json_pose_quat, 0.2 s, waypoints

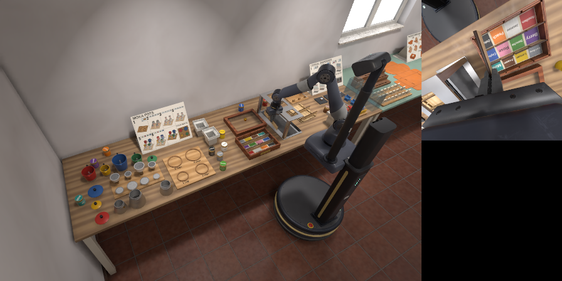R 406 286 234, -2 0 -100, 15 99 0, 4. Base. Camera -680 1372 1510, 62 -32 -72, -45 -89 1
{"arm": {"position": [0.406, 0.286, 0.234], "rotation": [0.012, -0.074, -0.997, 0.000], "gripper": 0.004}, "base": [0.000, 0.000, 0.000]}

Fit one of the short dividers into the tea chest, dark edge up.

{"arm": {"position": [0.397, 0.304, 0.178], "rotation": [0.014, -0.024, -1.000, 0.001], "gripper": 0.000}}
